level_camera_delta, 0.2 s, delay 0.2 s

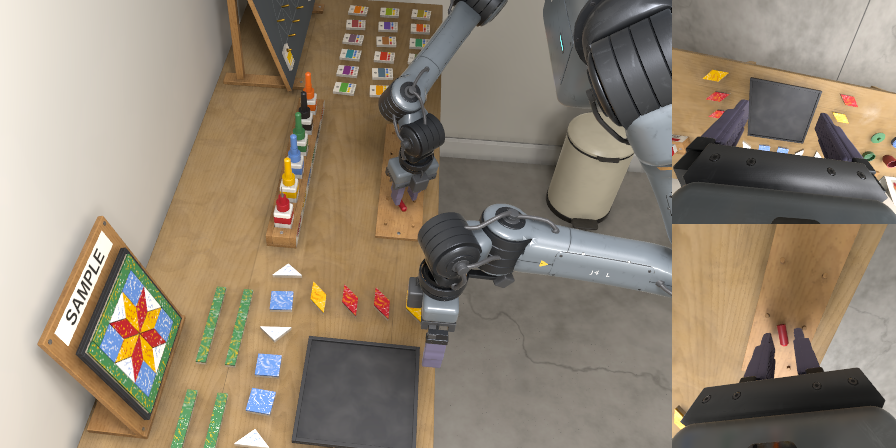R 153 1070 1054, -8 98 19, 93 0 37, 29. L 154 910 597, 0 100 0, -11 0 -99, 94. Base. Camera 1119, 0 74 67, 100 0 0

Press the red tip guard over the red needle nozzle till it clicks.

R499506500500501500504 L500500500 B500500500
